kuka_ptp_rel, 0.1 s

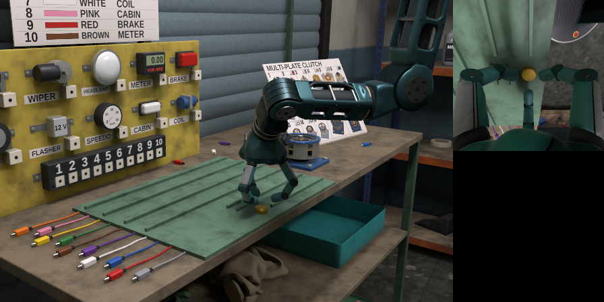R joints -52 1 93 -40 -88 -98, 328 206 33, 0 0 -100, -86 51 0, 38, tips 0 -27 137, 23 14 136, -23 14 136. Torso joints 837. Base. Camera -205 1055 414, 57 -78 -26, -80 -60 1

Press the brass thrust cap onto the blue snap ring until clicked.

PTP_REL {A1 -0.04, A2 -0.03, A3 -0.98, A4 -0.05, A5 0.75, A6 0.69}
GRIP(38.1)
